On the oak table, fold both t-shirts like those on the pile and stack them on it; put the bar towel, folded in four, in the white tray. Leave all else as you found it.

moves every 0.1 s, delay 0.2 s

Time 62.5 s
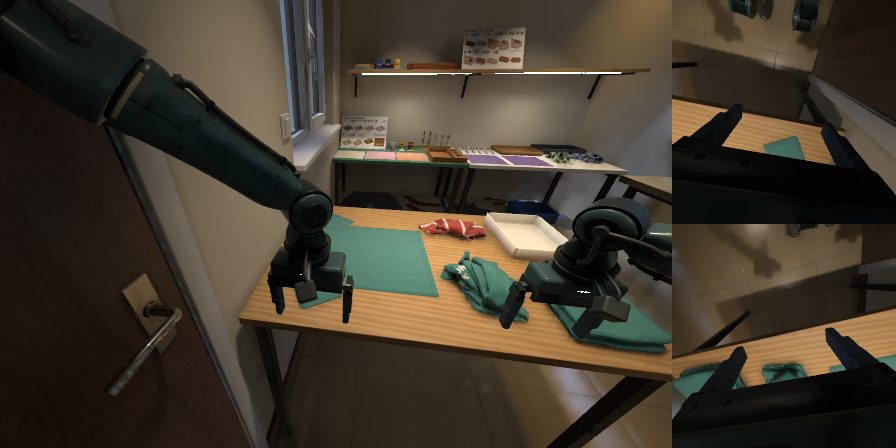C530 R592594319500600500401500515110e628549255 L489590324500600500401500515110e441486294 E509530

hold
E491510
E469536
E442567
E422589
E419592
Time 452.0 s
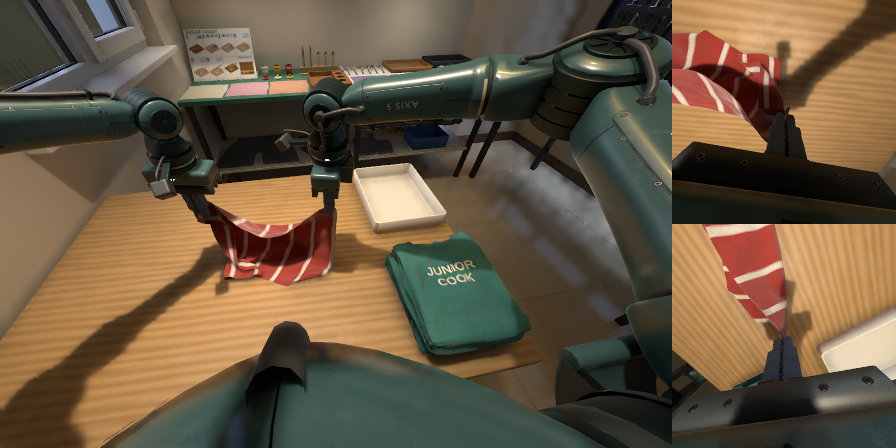C546 R497586346499600506509495599002e567519320 L428590343494600503400494502002e392518280 E490546

R509488501502496500500 L505486494500518502500
R508488502502496500500 L505486494500517502500
R507488501502495500500 L505486495500517502500
R507488501502496500500 L505485495500518503500
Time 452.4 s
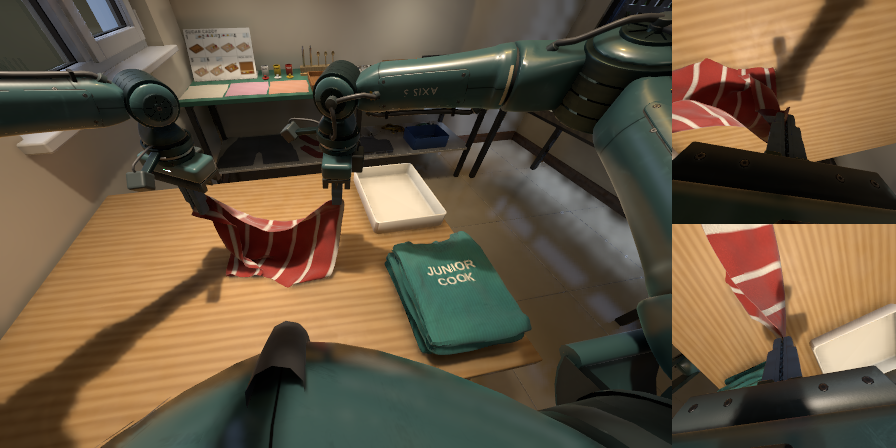C546 R501581347499600508503492600002e572517318 L430583341492600505405490530002e391514278 E490546

R507487501502497500500 L504485495500518504500
R507487501503497499500 L504485495500517505500e502489497
R506487500503497499500 L503485495500517505500e503488497
R506487499503497500500 L504485495500517505500
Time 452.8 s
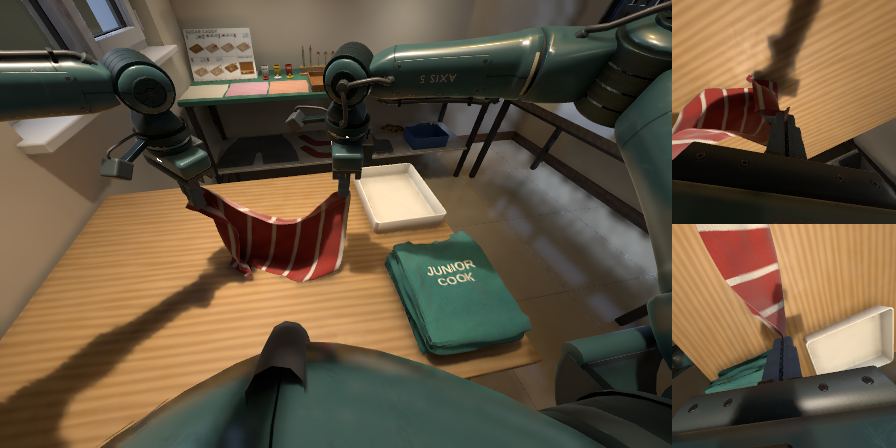C546 R504575347498599511497489599002e576515317 L432577338489599508417487554002e391512277 E490546

R506486499503497500500 L504486495500517506500
R506486499503497500500 L504486495500517506500
R506486499503497500500 L503485495500517505500
R506486498503497500500 L503485495499517505500
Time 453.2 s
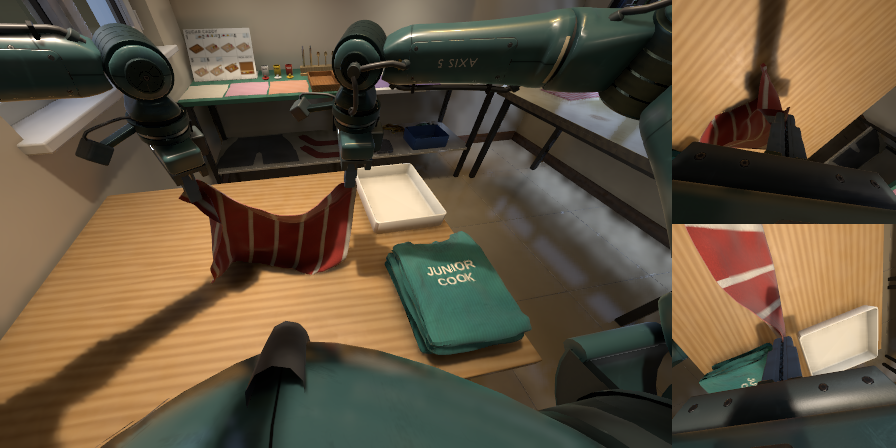C546 R507570347498599516492484598002e579512315 L434570336483598511435480574002e392507276 E490546

R505486498503497500500 L503485496499517506500
R505486498503497500500 L504485496500517506500
R505485497503498500500 L504486495500517505500e502490495
R505486497503498500500 L504486495500516505500
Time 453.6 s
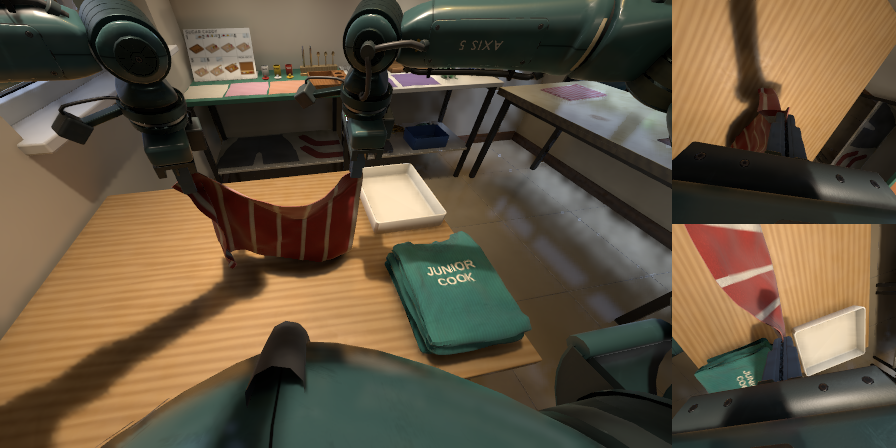C546 R510564346497598520488480597002e582509312 L435563334479596516458477588002e392504275 E490546

R504488497503498500500 L503488496500513504500
R502492499502498500500e503493495 L502492498500510503500
R501496500e501495497 L501496499
hold
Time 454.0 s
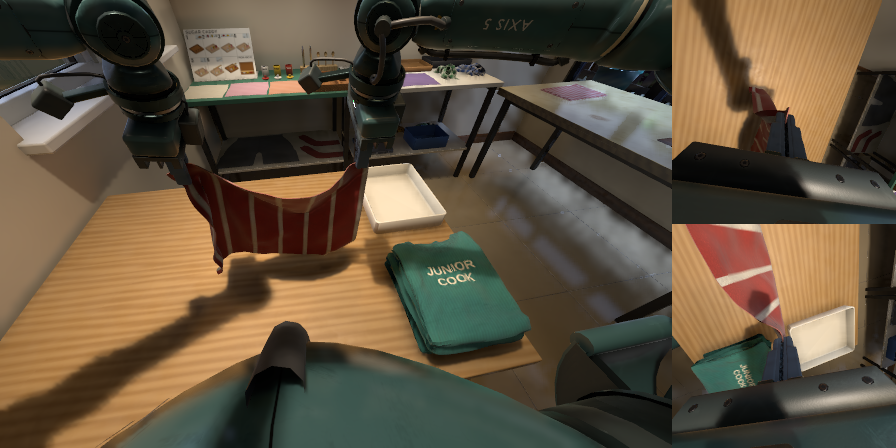C546 R512558345496597525485475596002e585507310 L437557332476595521482474595002e393501273 E490546

L500500500500500500500
hold
hold
hold
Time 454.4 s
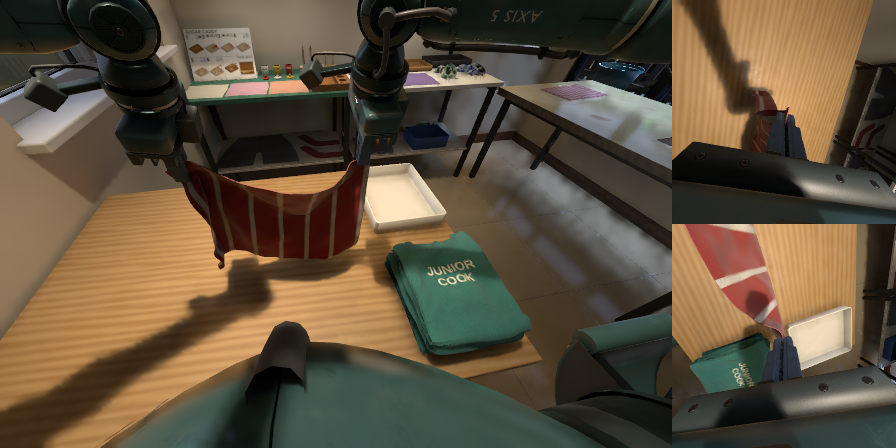C546 R512556345496597525484474595002e586506309 L437556332476594522486474596002e393501272 E490546

hold
hold
hold
hold
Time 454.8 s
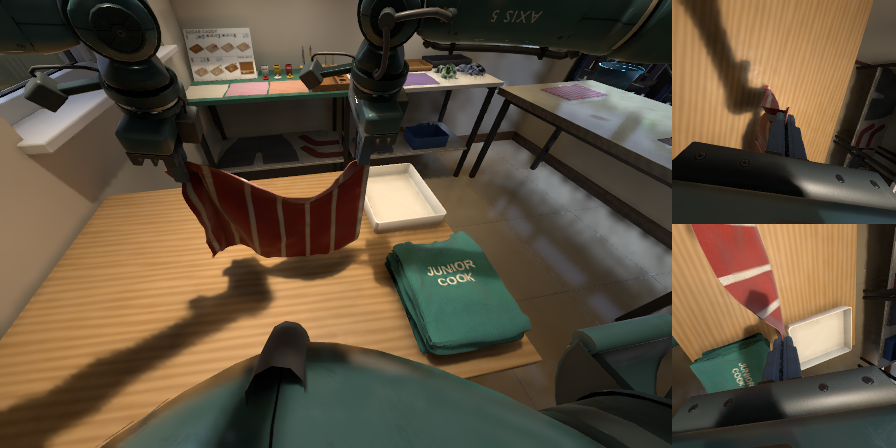C546 R512557345496597525484475595002e586506309 L437556332476594522486474596002e393501272 E490546

hold
hold
hold
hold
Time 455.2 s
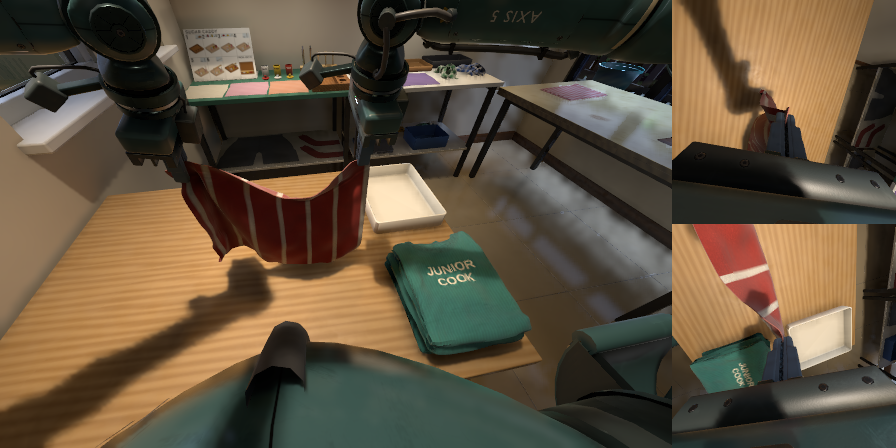C546 R512557345496597525484475595002e586506309 L437556332476594522486474596002e393501272 E490546

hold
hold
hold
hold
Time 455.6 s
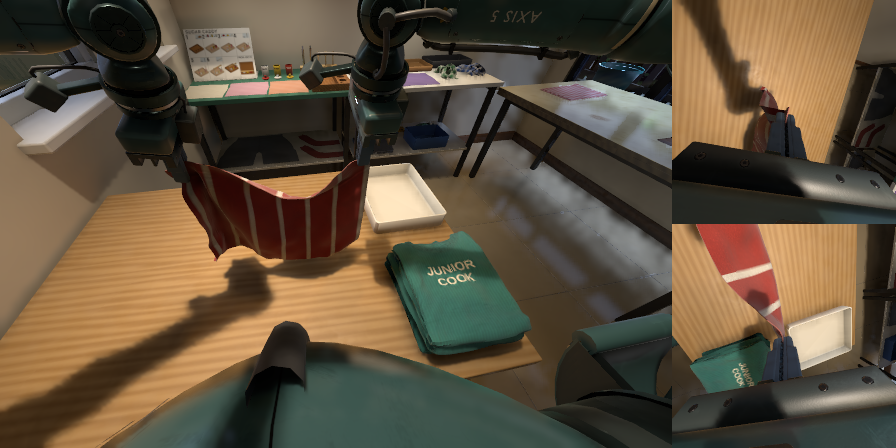C546 R512557345496597525484475595002e586506309 L437556332476594522486474596002e393501272 E490546

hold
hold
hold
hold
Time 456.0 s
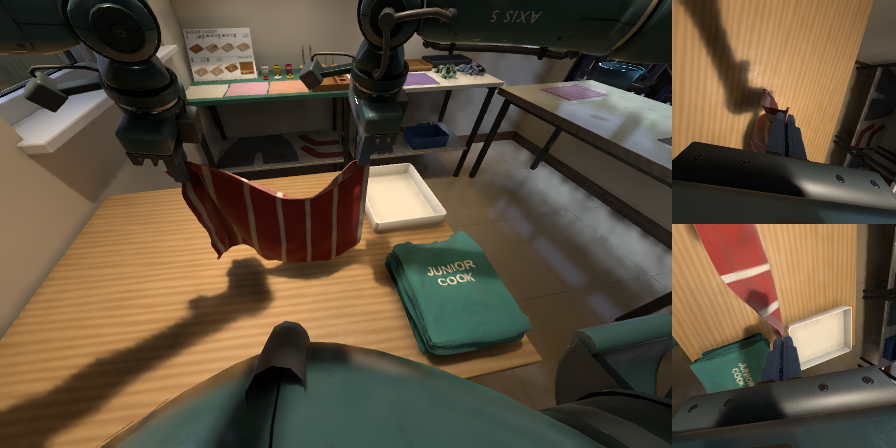C546 R512557345496597525484475595002e586506309 L437556332476594522486474596002e393501272 E490546

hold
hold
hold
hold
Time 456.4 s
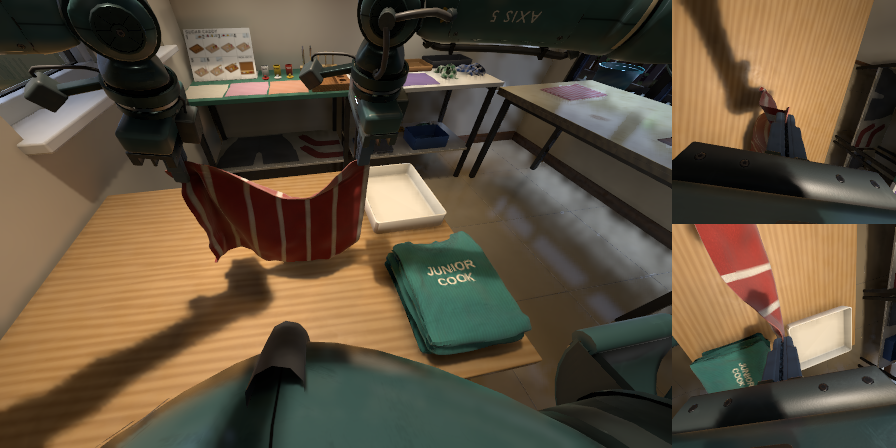C546 R512557345496597525484475595002e586506309 L437556332476594522486474596002e393501272 E490546

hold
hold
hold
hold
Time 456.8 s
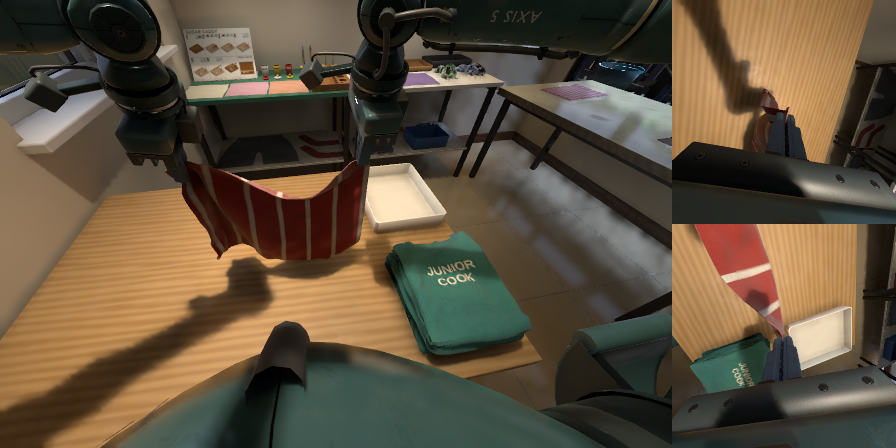C546 R512557345496597525484475595002e586506309 L437556332476594522486474596002e393501272 E490546

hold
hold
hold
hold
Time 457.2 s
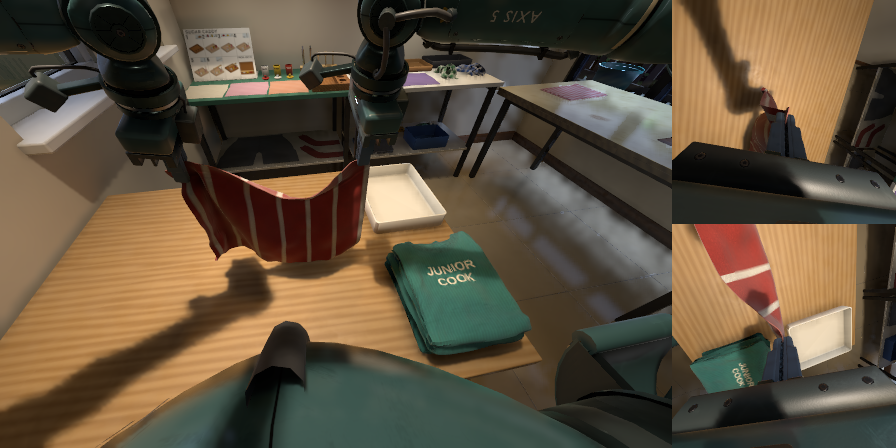C546 R512557345496597525484475595002e586506309 L437556332476594522486474596002e393501272 E490546

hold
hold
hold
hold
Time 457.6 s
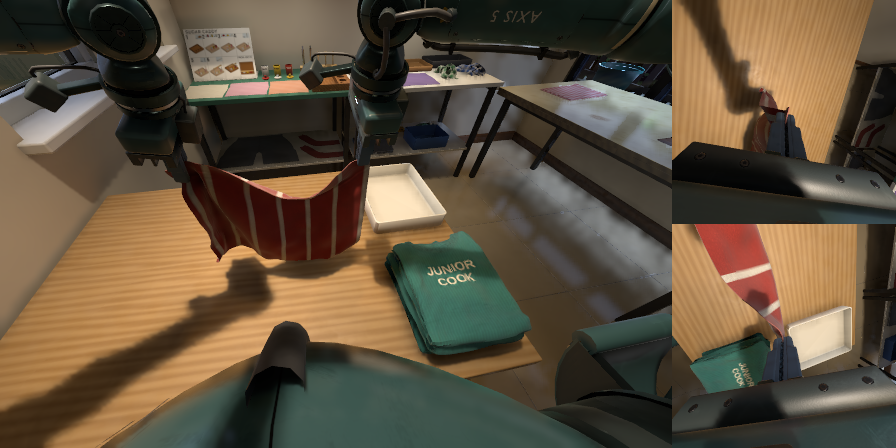C546 R512557345496597525484475595002e586506309 L437556332476594522486474596002e393501272 E490546

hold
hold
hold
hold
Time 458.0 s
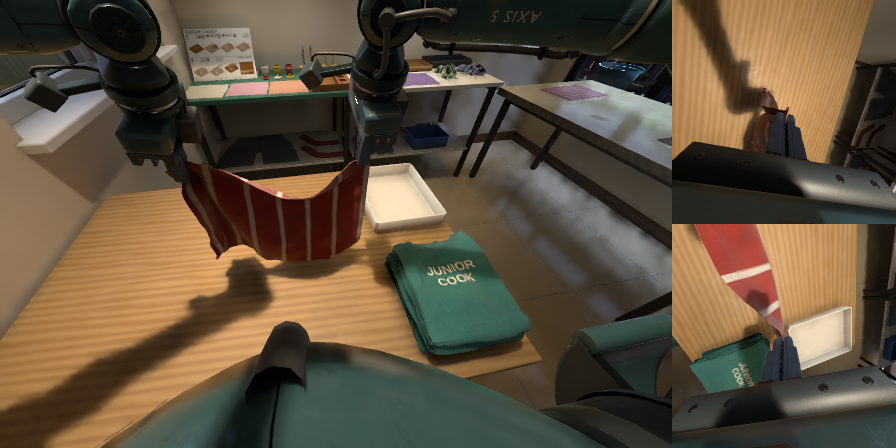C546 R512557345496597525484475595002e586506309 L437556332476594522486474596002e393501272 E490546

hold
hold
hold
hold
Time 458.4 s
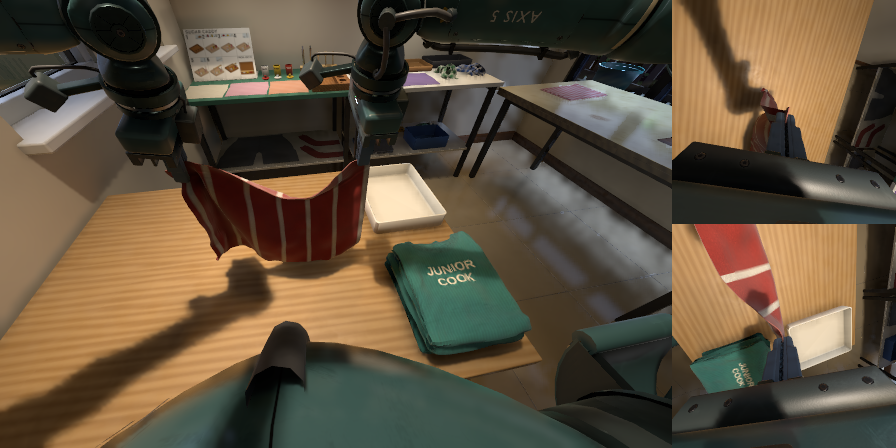C546 R512557345496597525484475595002e586506309 L437556332476594522486474596002e393501272 E490546

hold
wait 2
R501501494 L500501494500500502500
R502502487 L499503488499500504500
R504503481 L499504480499500505500
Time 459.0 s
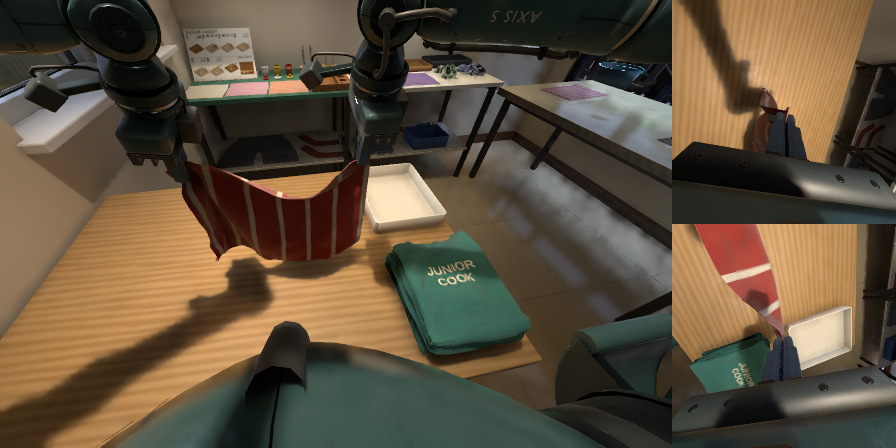C546 R512557344496597525484475595002e586506309 L437557332476594522486474596002e393501272 E490546

R505505476 L499505475499499506500
R506505473 L499506472499499507500
R506505473 L499506472499499507500
R506505474 L499505473499499507500e503492497
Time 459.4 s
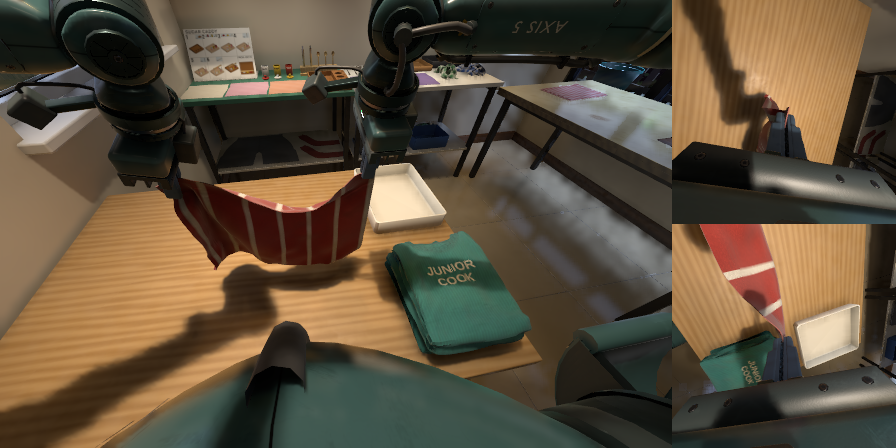C546 R514559335496597525484474595002e589506308 L437559322468592521488474596002e392499271 E490546

R505506474 L499506473498499508500e505491498
R505506473 L499506472498499508500e506493500
R505505474 L499505473499499507500e505494499
R504504479 L499504478499499505500e504495500
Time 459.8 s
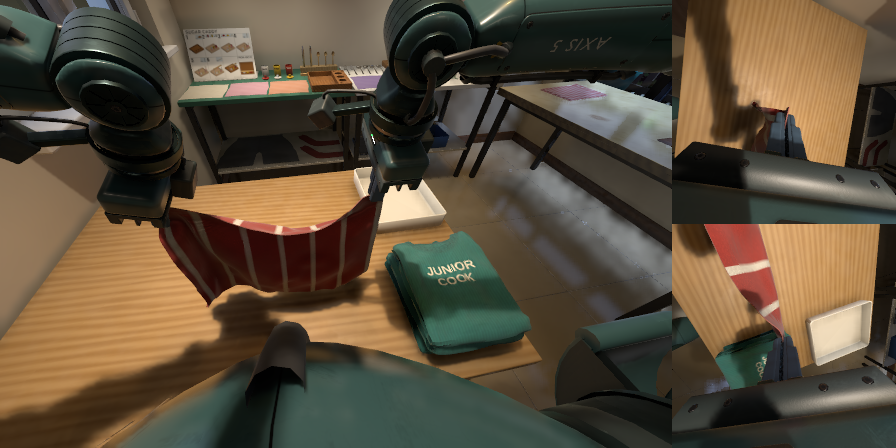C546 R517561323496597525484474595002e593506306 L437561310457588519489474596002e393496270 E490546

R503503485 L499503485499500504500
R502502493 L499502492499500502500
hold
L500500500
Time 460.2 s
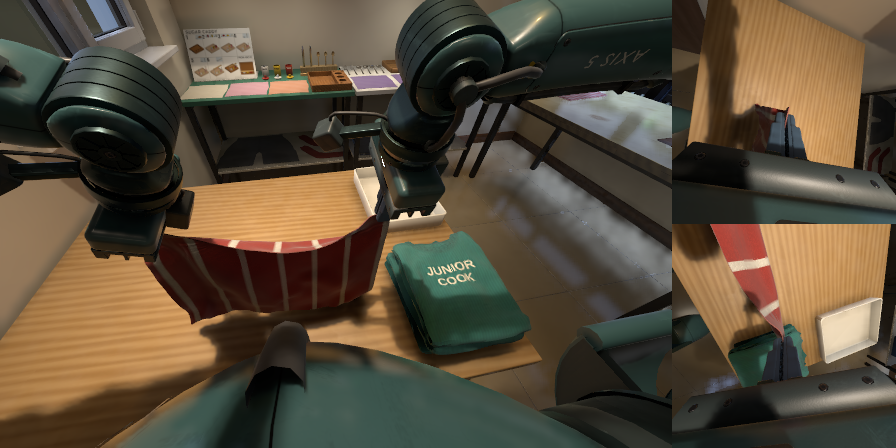C546 R518563315496597525484474595002e595505304 L436563302450585518490475596002e395494269 E490546

hold
hold
hold
hold
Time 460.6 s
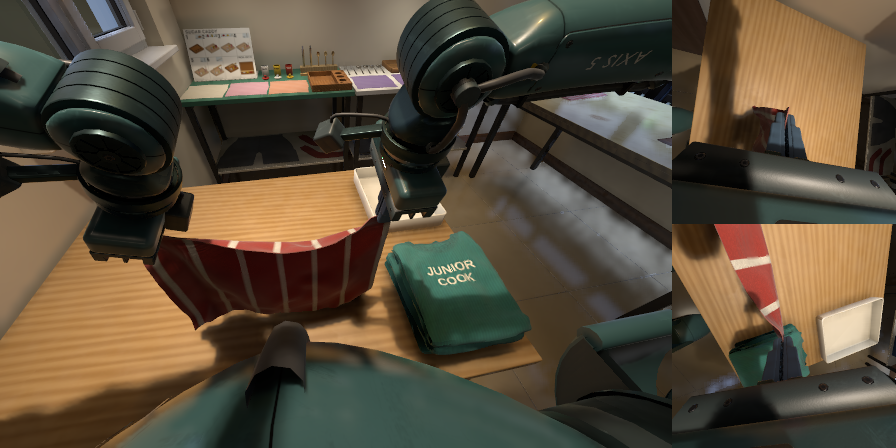C546 R518563315496597525484475595002e595505304 L436563301450585517490475596002e395494269 E490546

hold
hold
hold
hold
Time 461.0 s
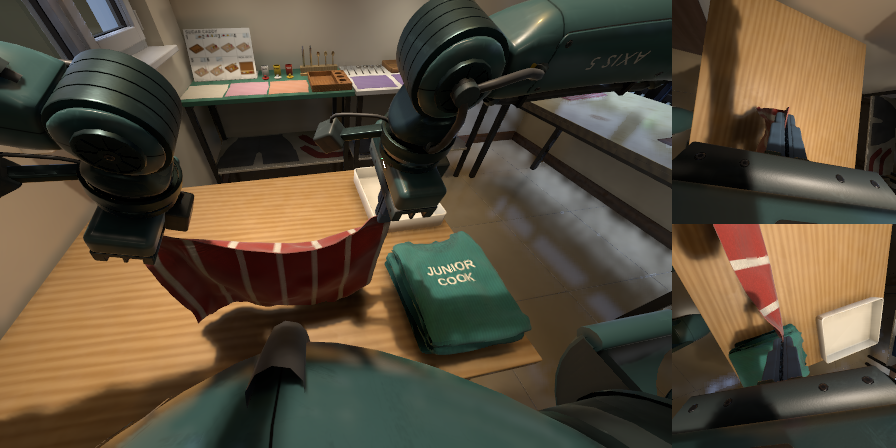C546 R518563315496597525484475595002e595505304 L436563301450585517490475596002e395495270 E490546

hold
hold
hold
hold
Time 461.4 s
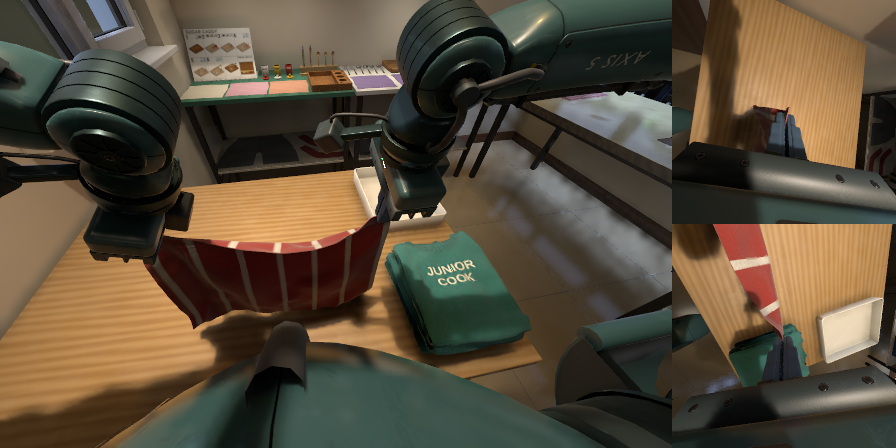C546 R518563315496597525484475595002e595505304 L436563301450585517490475596002e395495270 E490546

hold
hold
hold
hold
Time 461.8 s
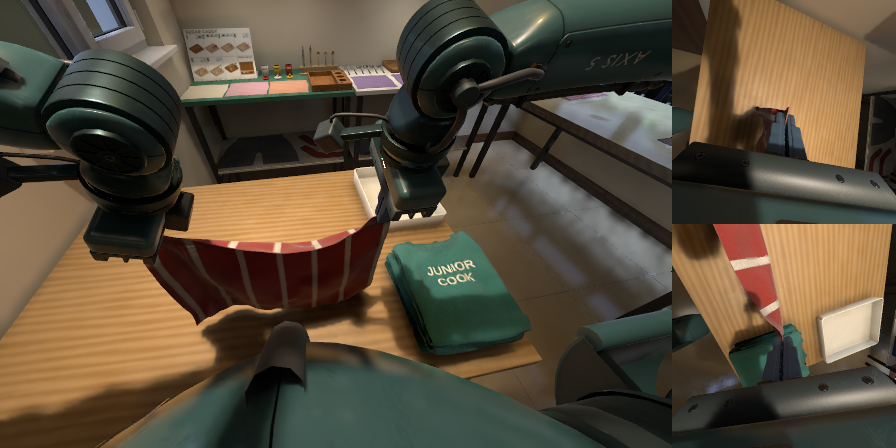C546 R518563315496597525484475595002e595505304 L436563301450585517490475596002e395495270 E490546

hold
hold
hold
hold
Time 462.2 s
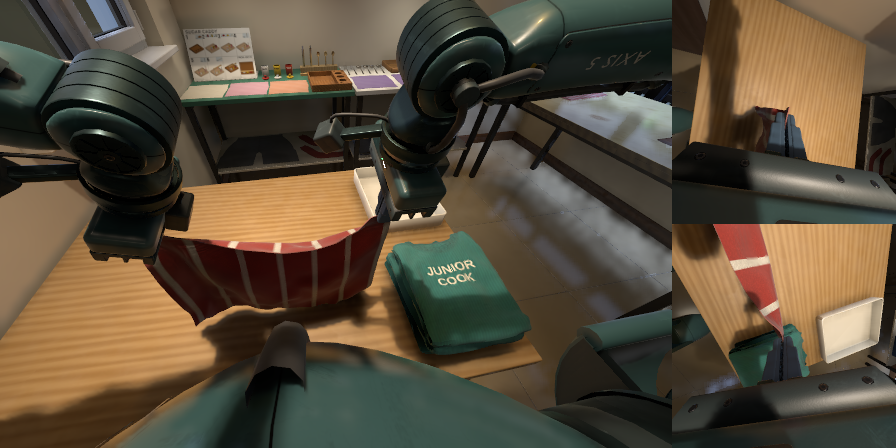C546 R518563315496597525484475595002e595505304 L436563301450585517490475596002e395495270 E490546

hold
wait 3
R496502495 L495504495499500500500
R493506491499500500500 L489508491498500499500
R490511490497500500500 L485513490498500497500
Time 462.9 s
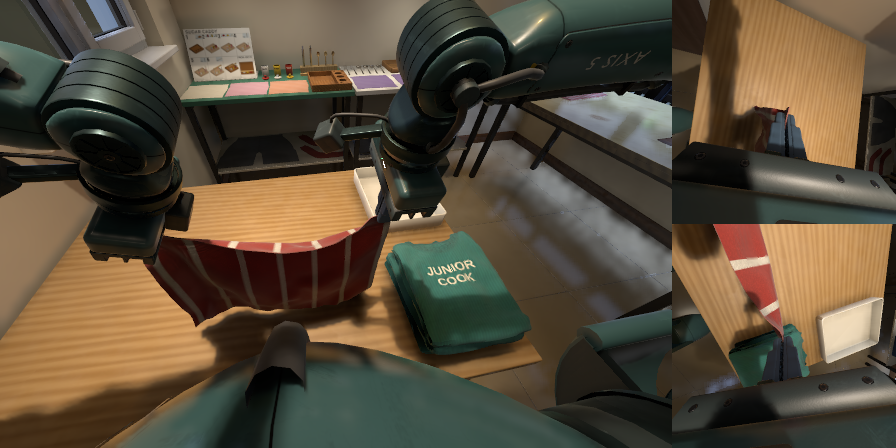C546 R518563315496597525484475595002e595505304 L436563301450585517490475596002e395495269 E490546

R490515492496500499500e488500508 L484517491497499497500
R493518499496499499500e490503507 L489520498497499498500
R497520506497499500500 L496521506497500499500
R498523513497500500500 L498522513497500499500
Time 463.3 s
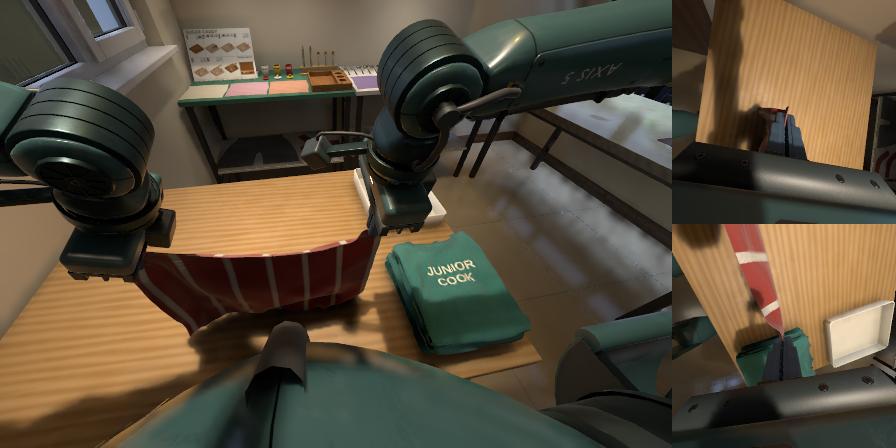C546 R515567311497598522484478596002e590505307 L430568297453587514488479597002e388499266 E490546

R498523518498500500500 L498522518497500499500
R497521519497500499500 L497521520497499499500
R497519520497500499500 L497518520497499499500e506508512
R497518521497500499500 L497517521497500499500
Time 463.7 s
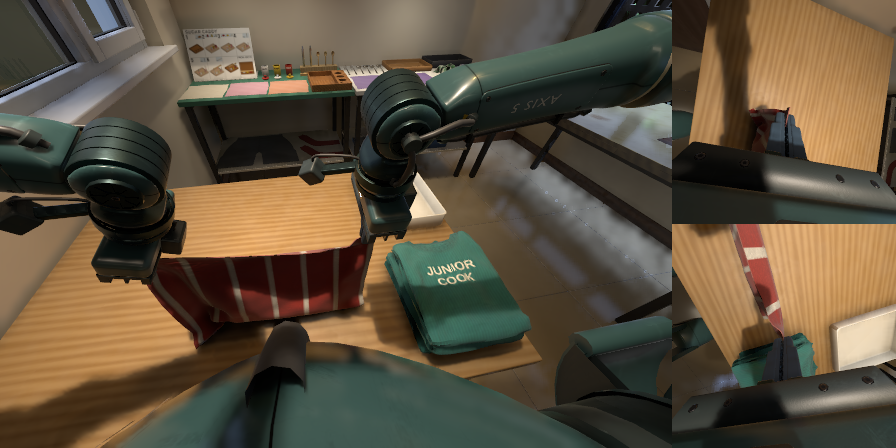C546 R513577316497598517484483597002e588510310 L429578302455589509488484598002e388505270 E490546

R497517521496500500500 L497516521497500500500
R496517521496500500500 L497517522497499500500
R496517521497500499500 L497517522496499499500
R497517521497500499500 L497516521496499499500
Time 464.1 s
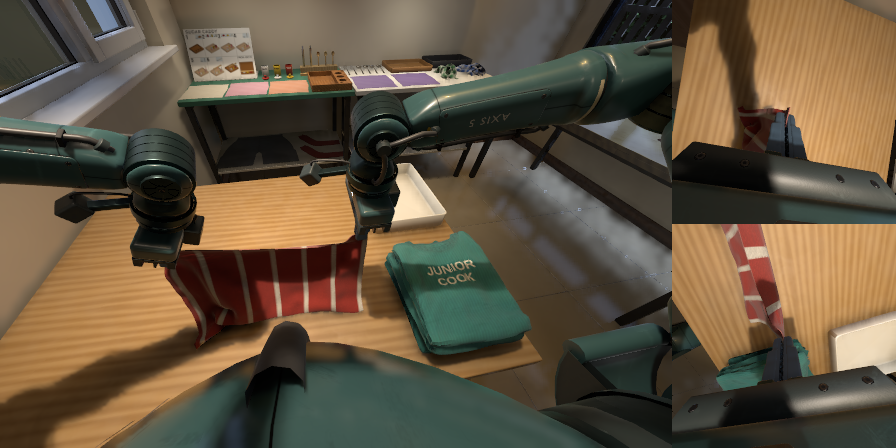C546 R512585326498599511484489598002e586516313 L427586311455589504486489598002e391509276 E490546

R497517521496499500500 L497516521497500499500
R497517521496499500500 L497517521497500499500
R497517521497500499500e487508506 L497517521497499499500
R496517520497500499500 L497517521497499499500
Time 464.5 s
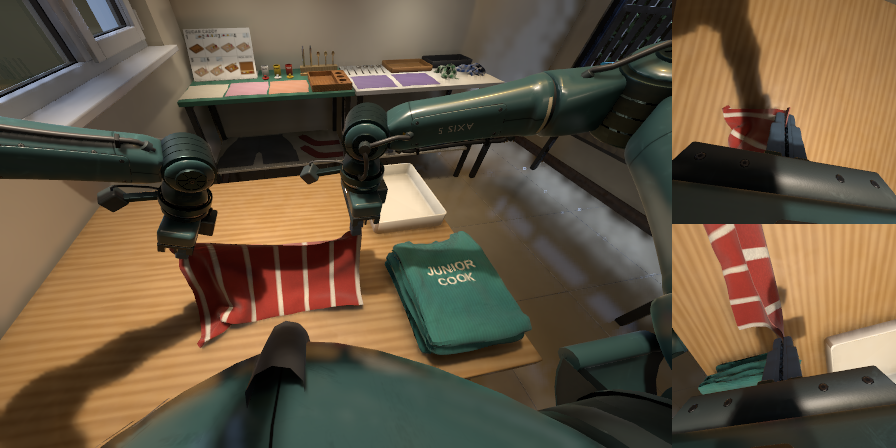C546 R510592335499600505483495598002e582521317 L426593321456590498485494599002e394514281 E490546

R496517520497500500500 L497517520497500500500e512510512
R497518520 L497518521498500500500e513509512
R497518520500500500500 L497518520e511513511
R497515516 L497515516e507511507
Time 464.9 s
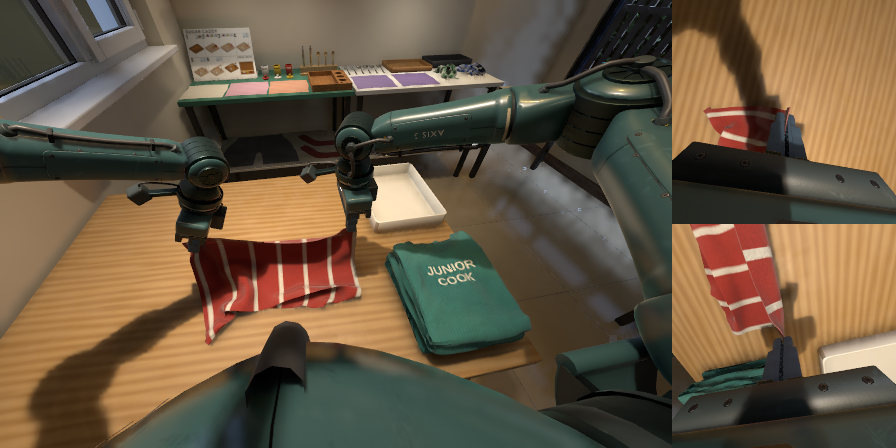C546 R509600344500600500483500599002e576526319 L424601330457590493484500599002e399519287 E490546

R498510511 L498510511
R500505506 L500505506
R500501502
hold
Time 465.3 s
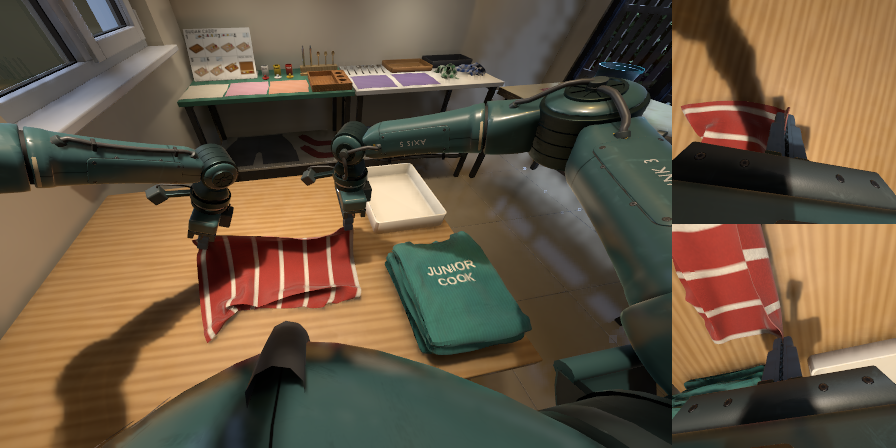C546 R507606351500600500483500599002e572530321 L423607337457590493484500599002e403524290 E490546

hold
hold
hold
hold
hold
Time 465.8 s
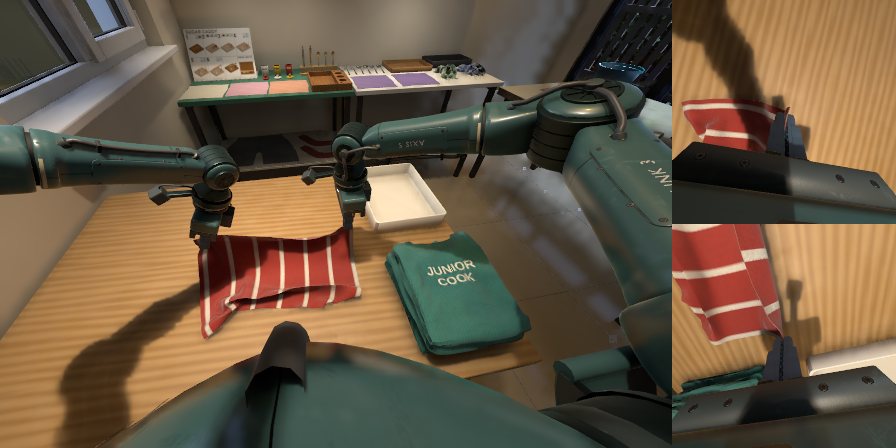C546 R507607352500600500483500599002e572531321 L423608338457590493484500599002e403525291 E490546

hold
R499498505501500500500 L498498506501500500500
R499496512502500500500 L497496512503500500500
R498495519504500500500 L496495518504501501500
R497496523505500501500 L495496523505502501500
R497499526506500501500 L495498526505502501500
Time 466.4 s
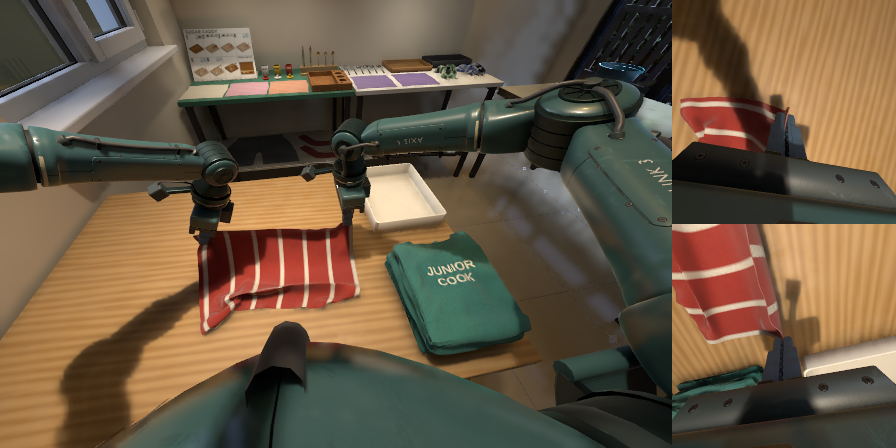C546 R507605355500600502483498599002e571530321 L422607341457590495484497599002e403525291 E490546

R497502526506500501500 L495501526506501501500
R497503521505500501500 L496503521505501501500
R498503515504499500500 L497503514504501501500
R500502507503500500500 L499502507
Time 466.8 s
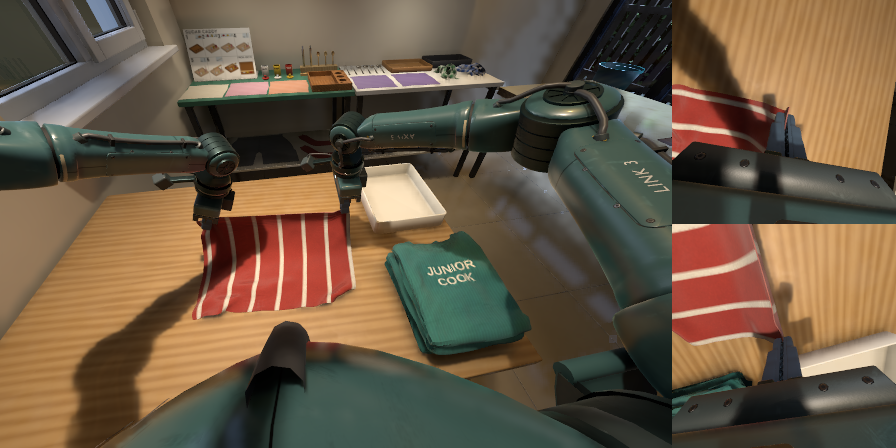C546 R505605366498599510484489598002e567531322 L420606352455589503486489598002e406526293 E490546

R500501502501500500500 L499501502
hold
hold
hold
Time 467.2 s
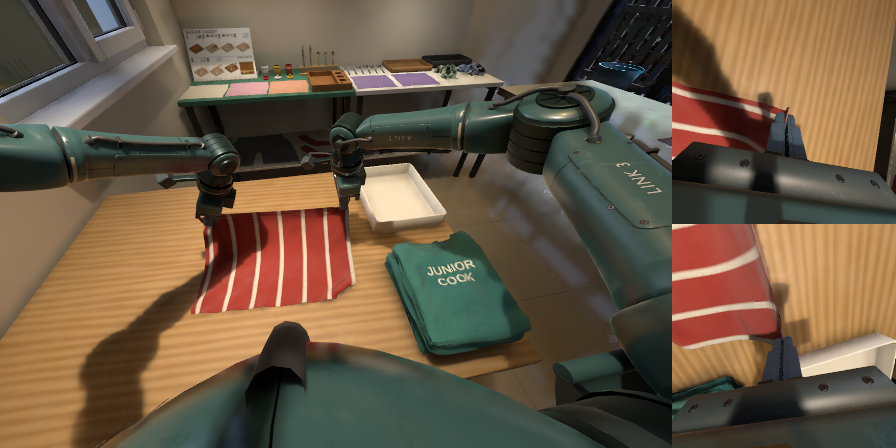C546 R505606369498599513483486598002e566532322 L419607355455589506487486598002e407528294 E490546

R501493494 L501494495
R502486489 L502486489499500500500e494486494
R504478483499500500500 L503478482e491480491
R505472478498500499500 L503474477498500499500
R504470475498500499500 L503473474
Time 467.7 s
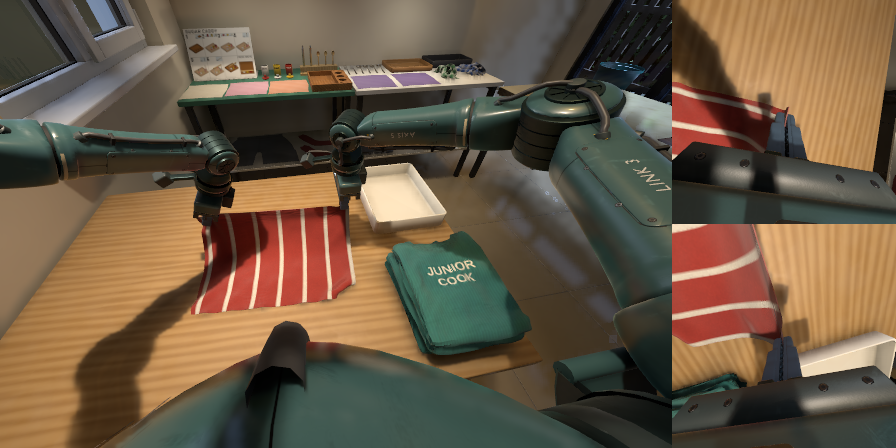C546 R505603367498599514483486598002e568530321 L420604353455589506487487598002e406525292 E490546

R504471474498500500500 L504473473498499500500
R505472473498500500500 L504474473498499500500
R505472473498500499500e512481492 L504474473
R504472473e511481492 L504474472498500500500
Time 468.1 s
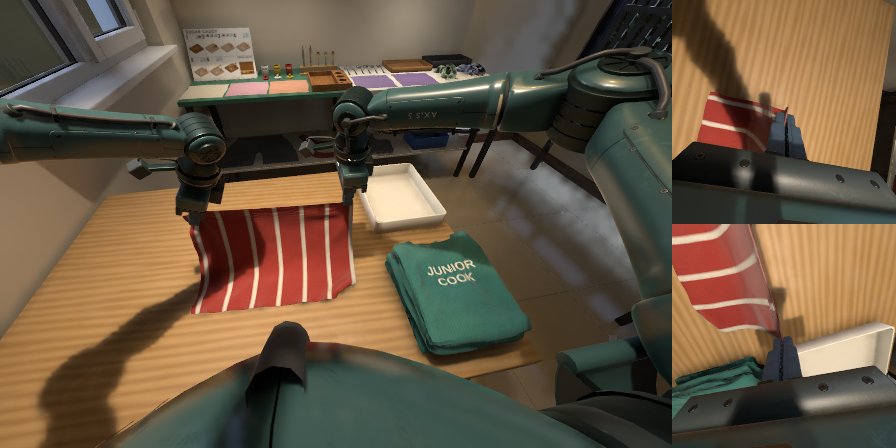C546 R507590356498599511483488598002e575523319 L422592342455589504486489598002e400516287 E490546

R505472473e512483491 L504475472
R505474472499500500500e512485491 L504477471e492484485
R505476470498500500500e511487491 L504480470e492485484
R505479469e510487491 L505483469
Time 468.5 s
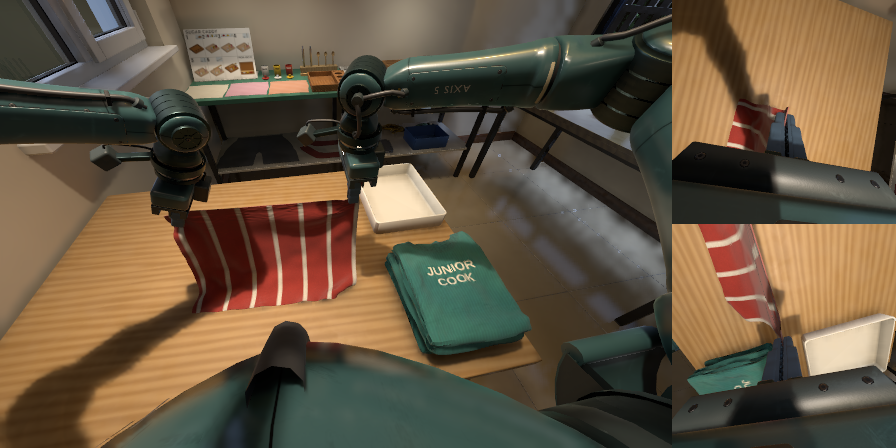C546 R509578344498599510483490598002e580515315 L424581330456590503486490599002e395509280 E490546

R505482468 L505487467
R506484466 L505489465
R506486466 L505491466
R505490471 L504494471
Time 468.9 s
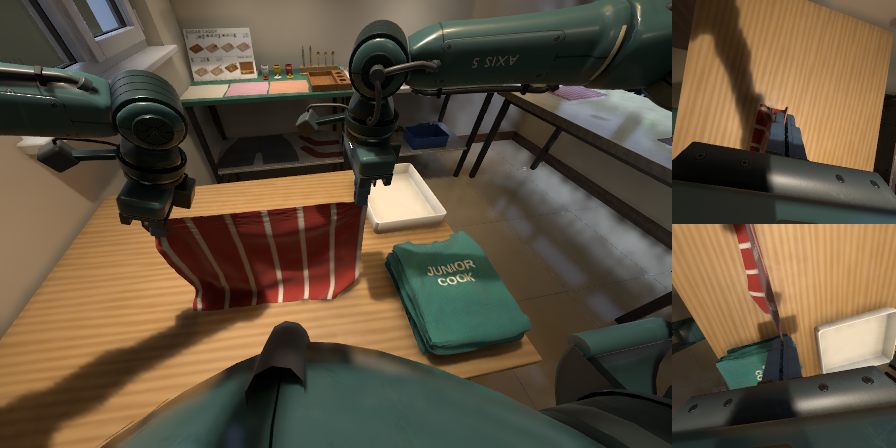C546 R512569330498600509483491598002e585509311 L426573316456590502486490599002e391504273 E490546

R503493479 L503497479
R502497489 L502499490
L500500497499500500500
L500500500
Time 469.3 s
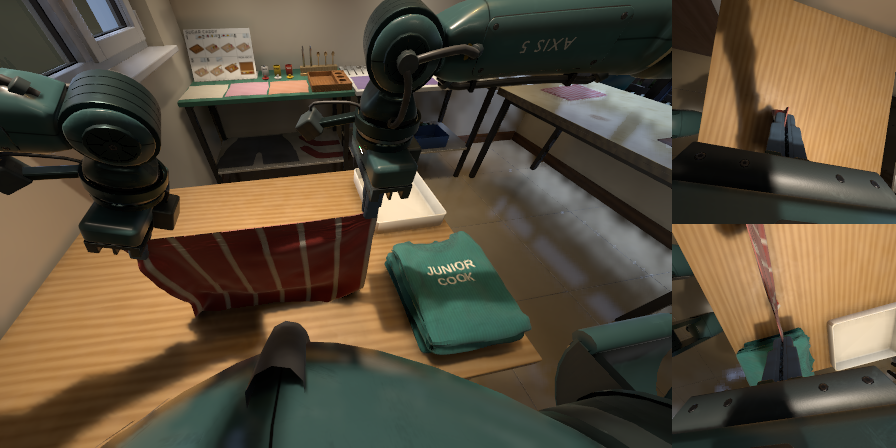C546 R514564318498600509483491598002e589506308 L428570303456590502486491599002e388502268 E490546

hold
hold
hold
hold
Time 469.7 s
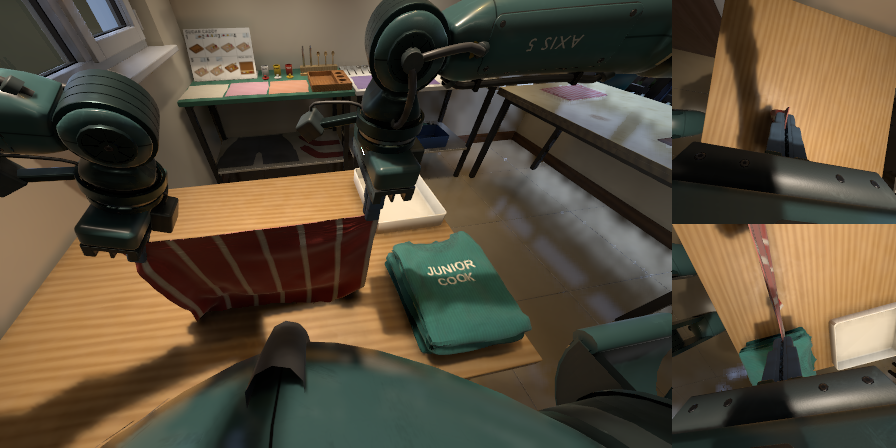C546 R514564317499600508483491598002e589506308 L428570303456590502486491599002e388502268 E490546

hold
hold
hold
hold
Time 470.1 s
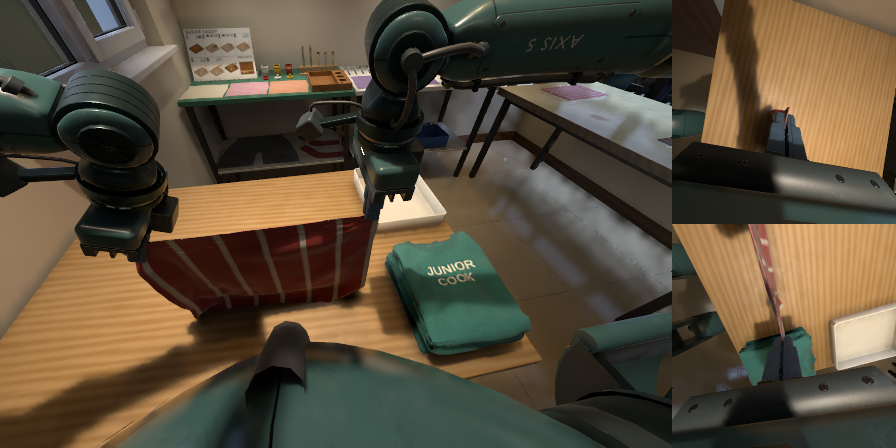C546 R514564317499600508483491598002e589506308 L428570303456590502486491599002e388502268 E490546

hold
hold
hold
hold
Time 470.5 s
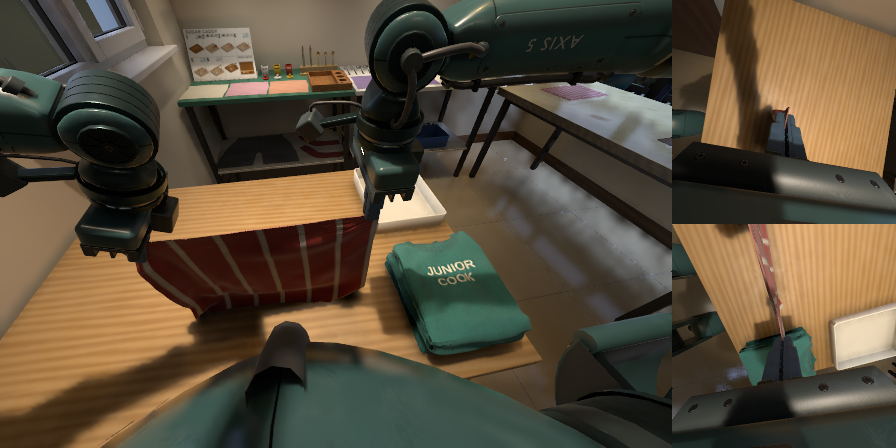C546 R514564317499600508483491598002e589506308 L428570303456590502486491599002e388502268 E490546

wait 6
R500497498 L500496498
R500494496 L500491496
R501490494 L501485493e501491493
R502489492 L501482492e501489491
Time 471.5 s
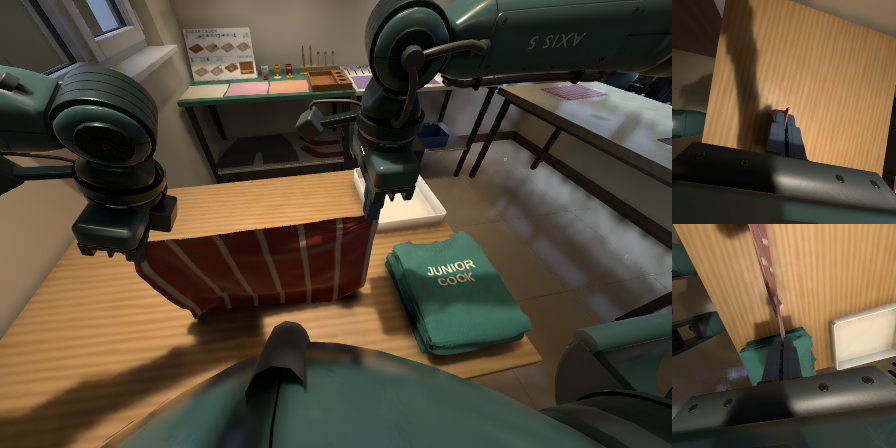C546 R514563316498600509483491598002e589506308 L428569302456590502486491599002e388502267 E490546

R502490493 L501484493
R501493495 L500489495
R500496498 L500494498
hold
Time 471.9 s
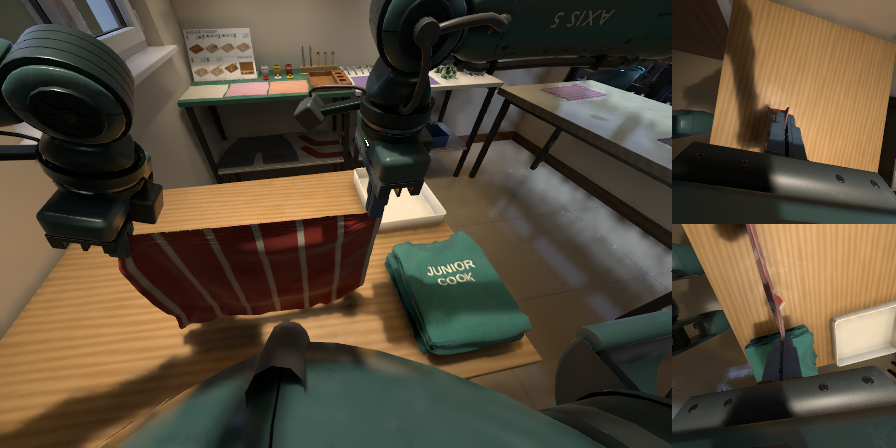C546 R514559314498600509483491598002e590504307 L429562299456590502486491599002e388498264 E490546

hold
hold
hold
hold
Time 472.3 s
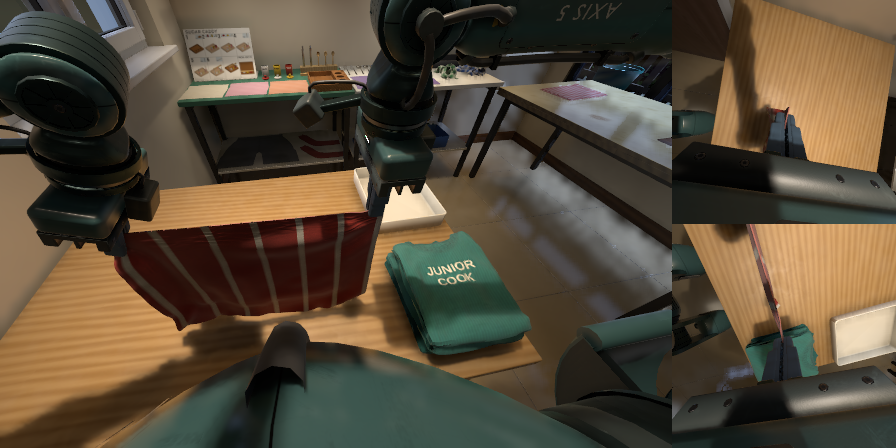C546 R514558313499600509483491598002e590503306 L429561299456590502486491599002e388498263 E490546

hold
hold
hold
hold
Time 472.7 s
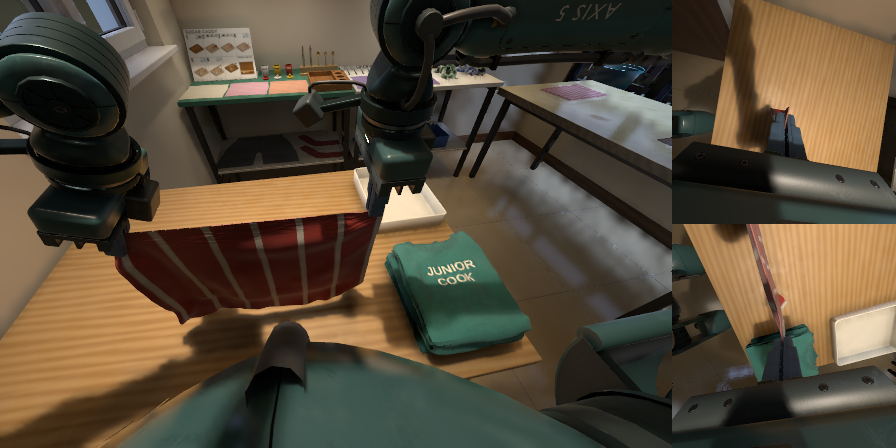C546 R514558313499600509483491598002e590503306 L429561299456590502486491599002e388498263 E490546

hold
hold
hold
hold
